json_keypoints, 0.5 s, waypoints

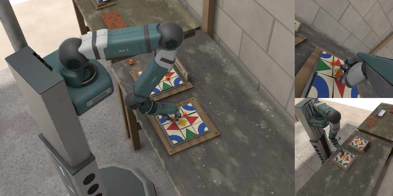R 341 -198 57, 24 -11 -97, 71 -66 25, 2, tips 13 38 123, 26 58 126, 6 51 123. Base. Camera -341 -928 1340, 40 53 -75, 74 -67 -7
{"arm": {"points": [312.3, -185.2, 173.4, 333.0, -190.8, 54.8, 348.3, -205.2, 60.2], "thumb": [13.1, 38.0, 123.0], "index": [25.7, 57.9, 126.3], "middle": [5.7, 51.3, 123.4]}, "base": [0.0, 0.0, 0.000]}

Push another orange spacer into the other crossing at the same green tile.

{"arm": {"points": [305.5, -184.1, 162.9, 335.1, -192.2, 46.5, 348.3, -206.0, 52.5], "thumb": [16.1, 44.6, 121.5], "index": [23.2, 49.7, 123.6], "middle": [5.7, 50.1, 122.4]}}
